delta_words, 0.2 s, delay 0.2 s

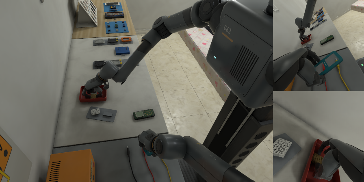R -231 775 728, -1 100 0, -100 -1 6, 14, tips 17 24 108, 26 66 109, 6 44 65, -13 42 58. L 71 704 376, 1 100 0, 53 0 -85, 43, tips 17 -17 123, 26 -76 125, 6 -76 124, -14 -43 57. Base. Camera 783, 1 70 71, 100 -2 0

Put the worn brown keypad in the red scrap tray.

R down 1 open 1t500498500i500501500m500500501r500500500 L right 0 close 15t501483497i499509499m500508498r500500500 B500500500
